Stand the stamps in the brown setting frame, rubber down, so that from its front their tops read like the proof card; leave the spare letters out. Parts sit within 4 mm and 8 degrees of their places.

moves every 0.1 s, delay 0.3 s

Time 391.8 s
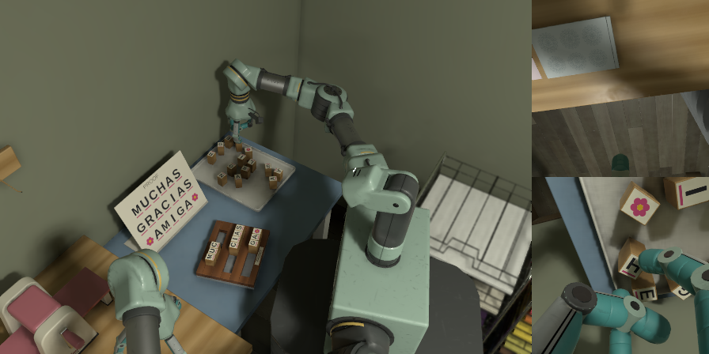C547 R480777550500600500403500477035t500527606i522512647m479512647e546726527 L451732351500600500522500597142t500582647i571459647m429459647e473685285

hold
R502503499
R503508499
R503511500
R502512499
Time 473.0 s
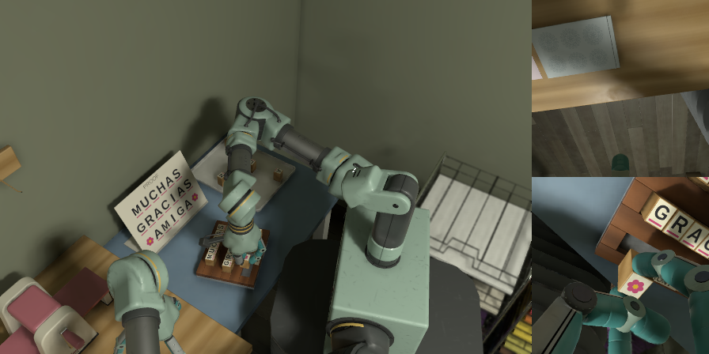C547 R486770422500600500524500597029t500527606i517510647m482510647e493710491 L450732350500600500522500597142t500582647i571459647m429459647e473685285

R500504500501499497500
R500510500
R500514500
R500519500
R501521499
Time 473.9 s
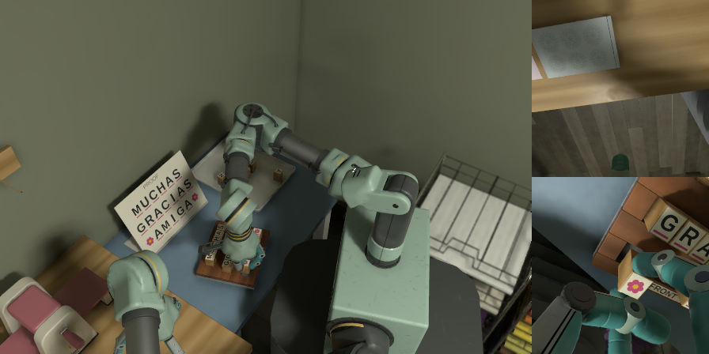C547 R486777422503600501523499597029t500527606i517510647m482510647e492714491 L450732350500600500522500597142t500582647i571459647m429459647e473685285

hold
R501502500
hold
hold
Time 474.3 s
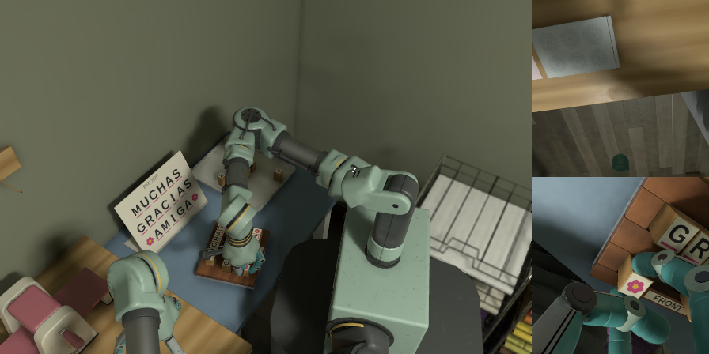C547 R486781421503600501523499597029t500527606i517510647m482510647e491717490 L450732350500600500522500597142t500582647i571459647m429459647e473685285

hold
Ri504502500m496502500
Ri507504500m493504500
Ri509505500m491505500
Ri506503500m494504500
Ri502501501m501500500
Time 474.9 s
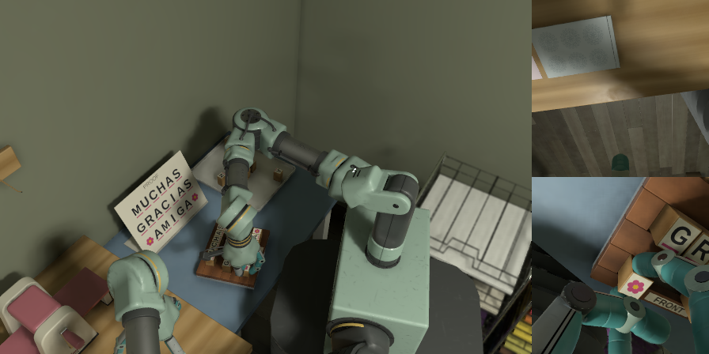C547 R486781421503600501523499597030t500527606i518510647m481510647e491717490 L450732350500600500522500597142t500582647i571459647m429459647e473685285

Ri500500502m504498500
Ri497498502
Ri496497502
Ri495497501
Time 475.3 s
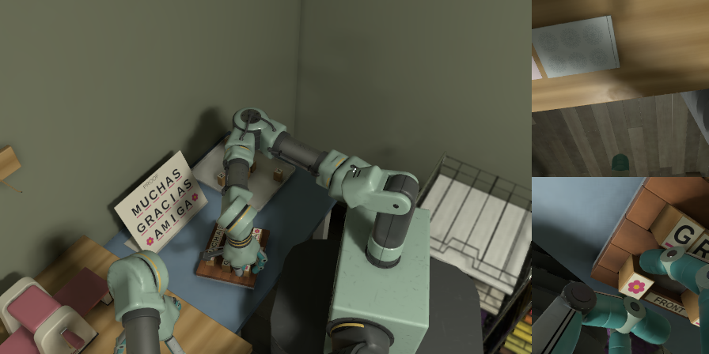C547 R486781421503600501523498597039t500527606i523513646m474515647e491717490 L451732350500600500522500597142t500582647i571459647m429459647e473685285

Ri498498499
Ri501501498
hold
Ri503502499
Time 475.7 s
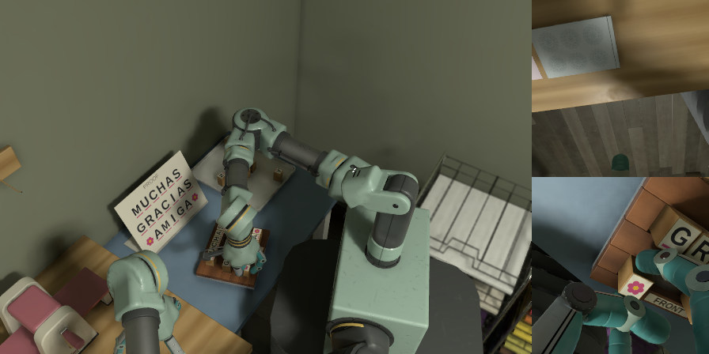C547 R486781421503600501523499597034t500527606i519511648m478512647e491717490 L450733350500600500522500597142t500582647i571459647m429459647e473685285

hold
R501496500
R501490500
R501483503500502500500
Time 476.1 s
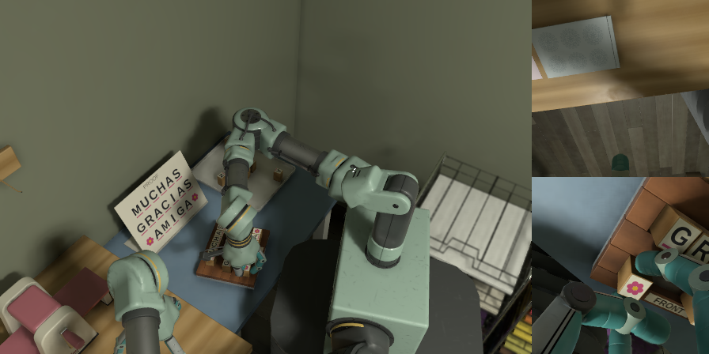C547 R486781421503600501523499597034t500527606i520511646m478512647e491717490 L450732350500600500522500597142t500582647i571459647m429459647e473685285

R501477509500505500500
R499478522500511500500
R498483539500519500500
R496490556500527500500
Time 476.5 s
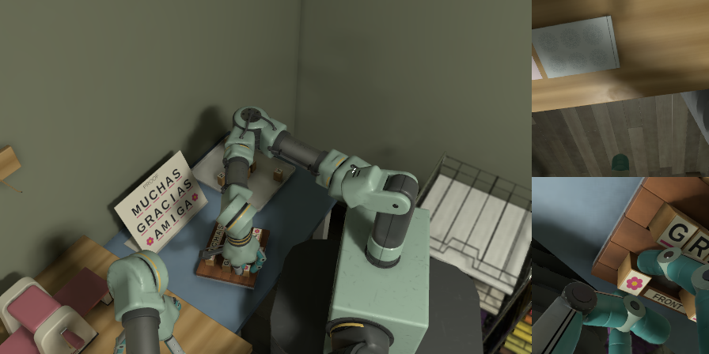C547 R486779421503600501523498597035t500527606i521512646m478512647e491716490 L450732350500600500522500597142t500582647i571459647m429459647e473685285

R495494570500534501500
R495497579500538501500
R495498584500541501500
R495499586500542501500
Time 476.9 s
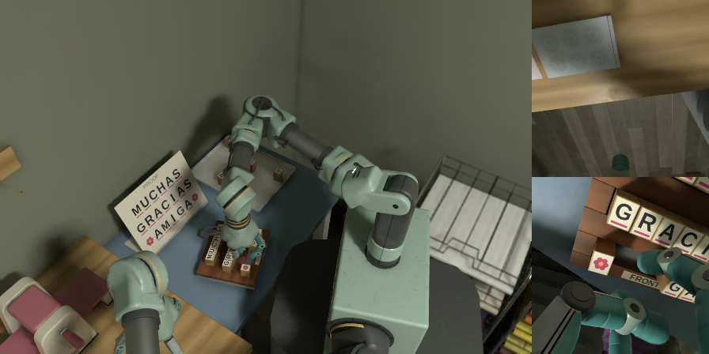C547 R485774431503600500540499592035t500527606i521512646m478512647e499713500 L450732350500600500522500597142t500582647i571459647m429459647e473685285

R495499587501542501500
R496499588501542500500
R496499588501542500500
R496499588502543500500
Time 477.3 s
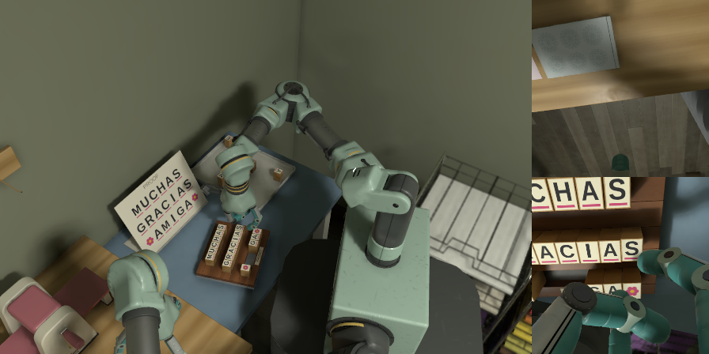C547 R482773458502600498576500565035t500527606i521512646m478512647e521715517 L451732351500600500522500597142t500582647i571459647m429459647e473685285

R497501587502543500500
R497502585502542501500
R498504582502540501500
R499506577502537500500
